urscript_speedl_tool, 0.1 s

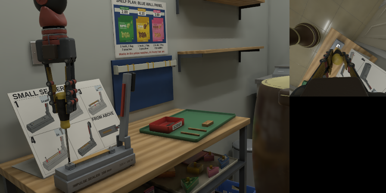R -232 136 729, 1 100 0, -99 2 14, 32. Camera 380, -1 17 99, 100 5 0

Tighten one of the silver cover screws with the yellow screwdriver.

speedl(in_tool([-0.001, -0.006, 0.012, 0.01, 0.01, -1.11]), a=5)
rq_move(212)
